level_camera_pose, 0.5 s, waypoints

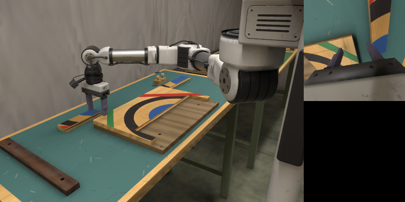R -234 418 917, -2 100 1, -81 -2 59, 72. Base. Camera 488, -1 39 92, 100 3 0
R442605479498600501419498559072 B500500500

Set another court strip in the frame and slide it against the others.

R419606488500600500419500558072
